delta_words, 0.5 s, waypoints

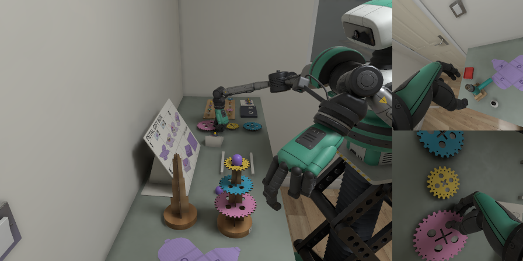R 98 728 1511, -43 82 38, 60 58 -55, 13, tips 15 32 125, 24 62 126, 6 60 126, -10 40 66, -22 39 59. L 161 344 427, -1 100 1, 88 0 48, 59, tips 15 -10 124, 24 -84 126, 6 -84 126, -10 -40 66, -21 -39 60. Base. Camera 751, -1 44 90, 100 3 0

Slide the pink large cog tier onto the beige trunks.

R right 1 up 4 away 1 tipaway 4 tipleft 4 close 13t502518494i498490497m499492495r500500495l502501495 L right 0 close 1t500500500i500500500m500500500r500500500l500500499 B500500500
